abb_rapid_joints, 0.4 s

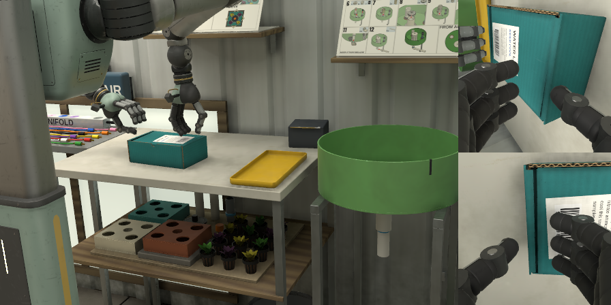R joints 99 19 -117 97 -70 5 78, 515 -111 933, -1 -9 -100, 2 100 -9, 30, tips 0 -24 145, 23 23 147, 0 23 147, -23 23 146. L joints 78 50 -108 89 -27 38 45, 533 114 930, -7 -83 -56, 4 55 -83, 29, tips 0 24 145, 23 -23 147, 0 -23 147, -23 -24 147. Torso joints 801. Base. Camera -1054 -1047 1371, 86 44 -28, 44 -90 -6
T_ROB_R: MoveAbsJ [99.3,19.2,-116.8,96.8,-70.3,5.0,77.6], vmax, fine, tool0;
T_ROB_R: g_MoveTo 29.5;
T_ROB_R: Set_thumb [0.0,-24.4,144.6];
T_ROB_R: Set_index [23.0,22.9,146.8];
T_ROB_R: Set_middle [0.0,22.8,146.5];
T_ROB_R: Set_ring [-23.0,23.5,146.2];
T_ROB_L: MoveAbsJ [77.9,50.2,-107.6,89.0,-27.0,37.8,44.7], vmax, fine, tool0;
T_ROB_L: g_MoveTo 29.2;
T_ROB_L: Set_thumb [0.0,24.3,144.7];
T_ROB_L: Set_index [23.0,-23.2,146.6];
T_ROB_L: Set_middle [0.0,-22.5,146.9];
T_ROB_L: Set_ring [-23.0,-23.5,146.5];
Set_torso [800.9];
Set_base [0.0,0.0,0.0];

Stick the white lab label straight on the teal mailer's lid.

T_ROB_R: MoveAbsJ [97.3,18.4,-117.5,95.3,-69.2,3.6,77.1], vmax, fine, tool0;
T_ROB_R: g_MoveTo 30.4;
T_ROB_R: Set_thumb [0.0,-24.5,144.5];
T_ROB_R: Set_index [23.0,23.5,146.7];
T_ROB_R: Set_middle [0.0,23.8,146.3];
T_ROB_R: Set_ring [-23.0,23.6,146.1];
T_ROB_L: MoveAbsJ [70.0,48.1,-105.5,82.0,-20.1,45.1,42.3], vmax, fine, tool0;
T_ROB_L: g_MoveTo 29.5;
T_ROB_L: Set_thumb [0.0,25.1,144.7];
T_ROB_L: Set_index [23.0,-23.3,146.5];
T_ROB_L: Set_middle [0.0,-22.3,146.8];
T_ROB_L: Set_ring [-23.0,-23.7,146.7];
Set_base [-0.1,0.0,0.0];
